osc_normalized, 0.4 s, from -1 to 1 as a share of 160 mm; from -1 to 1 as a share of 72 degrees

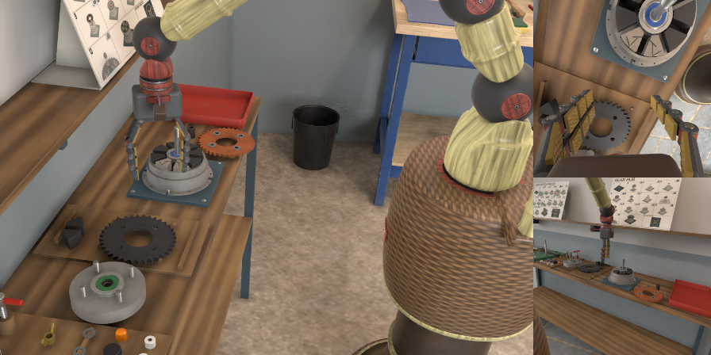R 693 122 122, 1 1 -100, -92 -39 -1, 88. Base. Camera 373 1166 800, 7 -84 -54, -99 -12 6

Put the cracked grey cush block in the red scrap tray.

[-0.029, -0.420, 0.010, 0.002, 0.001, -0.170, -0.34, 0.000, 0.000, 0.000]
